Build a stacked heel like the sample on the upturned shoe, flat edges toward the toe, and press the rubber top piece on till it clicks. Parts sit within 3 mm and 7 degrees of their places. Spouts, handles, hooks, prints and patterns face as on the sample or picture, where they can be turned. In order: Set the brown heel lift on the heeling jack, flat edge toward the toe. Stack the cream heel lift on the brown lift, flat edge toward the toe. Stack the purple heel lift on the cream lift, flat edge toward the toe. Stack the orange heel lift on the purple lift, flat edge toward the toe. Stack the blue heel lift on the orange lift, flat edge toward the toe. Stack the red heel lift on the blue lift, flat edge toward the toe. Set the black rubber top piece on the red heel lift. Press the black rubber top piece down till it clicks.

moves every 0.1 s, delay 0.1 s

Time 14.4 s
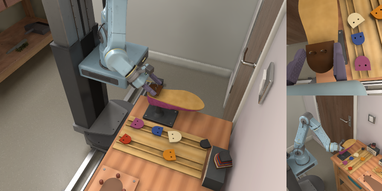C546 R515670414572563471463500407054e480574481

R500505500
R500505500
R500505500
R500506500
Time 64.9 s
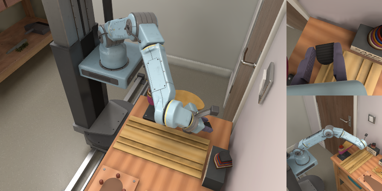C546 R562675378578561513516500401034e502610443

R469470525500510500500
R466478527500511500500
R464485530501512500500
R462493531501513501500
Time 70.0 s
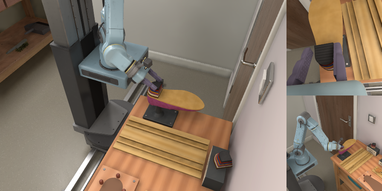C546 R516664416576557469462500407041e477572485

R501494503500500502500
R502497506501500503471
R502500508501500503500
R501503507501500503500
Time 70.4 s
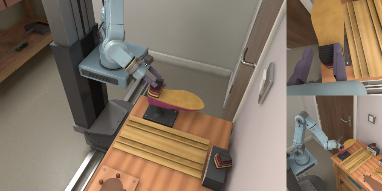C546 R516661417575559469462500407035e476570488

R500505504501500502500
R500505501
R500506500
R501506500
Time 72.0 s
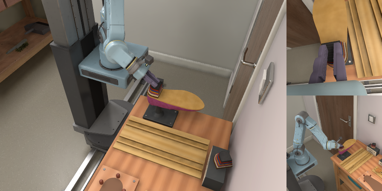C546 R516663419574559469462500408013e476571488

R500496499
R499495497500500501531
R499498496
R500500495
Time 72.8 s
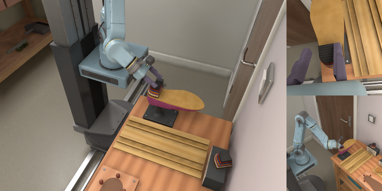C546 R516662416573562470462500408044e476571488

R501505501
R501505502
hold
R501504502501499500485
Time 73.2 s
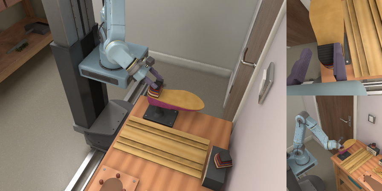C546 R516663416573561469462500408044e477571487

hold
R500504501501500501500
R500505501501500501494
hold
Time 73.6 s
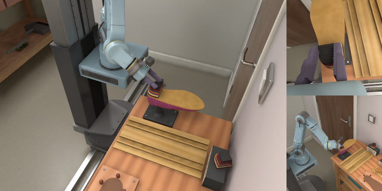C546 R516663417574561470462500407029e477571487

R500504500
R500503500500500502500
hold
hold
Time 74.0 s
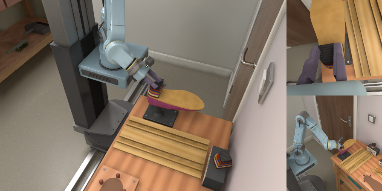C546 R516663417574561470462501407027e477571487

R500500500
R500497500500500501516
R499496499
R499497497
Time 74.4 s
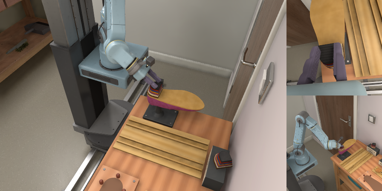C546 R516662417573562470462500407028e477571488

R499500496
R499501496
R499503498
R500504500
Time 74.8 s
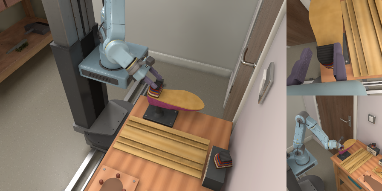C546 R516662415573562470462500407043e477571487

R501505502
R501505502
hold
hold
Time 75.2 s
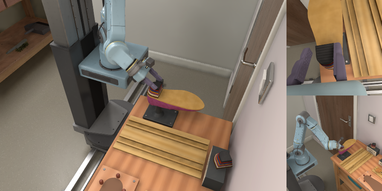C546 R516664416573562470462500407043e477571486

hold
R500500500500500500485
hold
hold
hold
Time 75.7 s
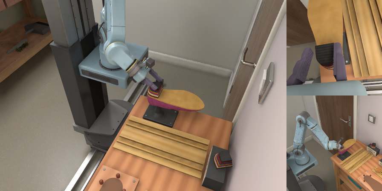C546 R516664416573562470462500407037e477571486

hold
hold
R499500500500500500490
hold
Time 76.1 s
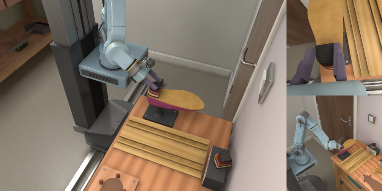C546 R516664416573562470462500407035e477571486

R499499500
hold
hold
R499500500
R500500500500500500510
R500501500500500500507
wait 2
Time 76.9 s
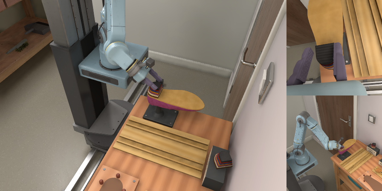C546 R516664416573562470462500408042e477571486

R500499500500500500508
R499496499
R499492499500500500528
R497485502
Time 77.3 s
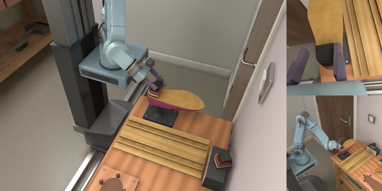C546 R516663416573562470462500407050e477571486

R495479506
R492473513
R489470517
R487471520
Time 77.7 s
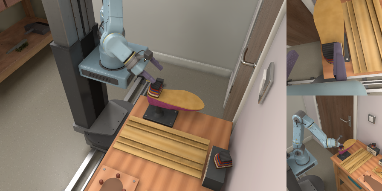C546 R514655418573562470462500408072e473568494

R488476518
R491482514
R494490509
R497496504
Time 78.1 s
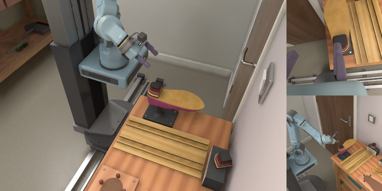C546 R509644426573561470462500408072e465565508

hold
hold
hold
hold
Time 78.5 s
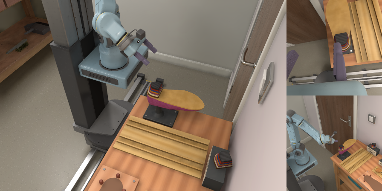C546 R508643427573562470462500408072e464565510

hold
hold
hold
hold
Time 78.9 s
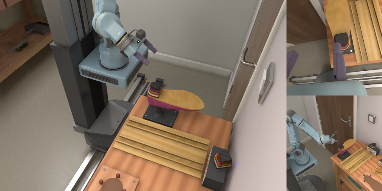C546 R508643427573562470462500408072e464565510

hold
hold
hold
hold
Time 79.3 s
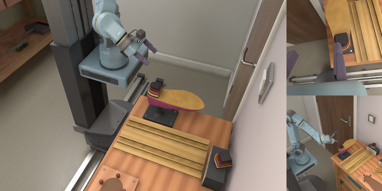C546 R508643427573562470462500408072e464565510

done
